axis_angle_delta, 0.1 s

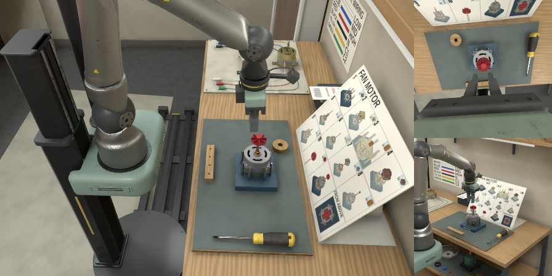R 421 -46 211, 6 -1 -100, 0 -100 1, 23. Base. Camera 342 -717 802, -5 72 -69, 100 5 -2

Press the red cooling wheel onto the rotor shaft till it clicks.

position: -2.6 0.3 2.2; rotation: -0.09 -1.00 0.00 5.3
base: 0.0 0.0 0.0
